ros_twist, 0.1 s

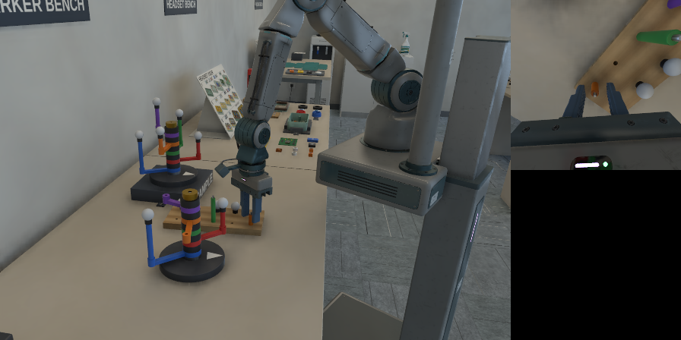R 249 395 47, 0 0 -100, 98 -19 0, 33. Base. Camera -360 1142 563, 58 -72 -37, -77 -63 3

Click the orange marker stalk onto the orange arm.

twist: {linear: {x: -0.004, y: 0.000, z: -0.032}, angular: {x: 0.00, y: 0.00, z: 0.00}}
gripper: {position: 0.033}
cmd_vel: {linear: {x: 0.000, y: 0.000}, angular: {z: 0.00}}
